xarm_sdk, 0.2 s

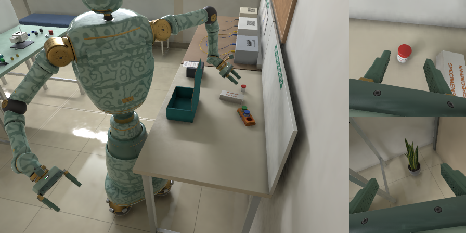R 475 -392 55, 66 50 -56, 60 -80 0, 110. L 152 726 78, 66 49 -57, 59 -81 -1, 60. Base. Camera 1186 -287 919, -68 37 -63, 48 88 -2
right.set_servo_cartesian([474.7, -392.1, 55.4, -179.8, -56.1, 36.8])
right.set_gripper_position(850)
left.set_servo_cartesian([151.7, 725.9, 77.6, -179.2, -55.1, 35.2])
left.set_gripper_position(463)
base.move(0.0, 0.0, 0.0)

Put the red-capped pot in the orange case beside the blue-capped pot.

right.set_servo_cartesian([475.0, -391.8, 55.3, -179.8, -56.1, 36.8])
left.set_servo_cartesian([167.1, 740.7, 61.3, -180.1, -55.1, 36.0])
base.move(0.0, -0.1, 0.0)
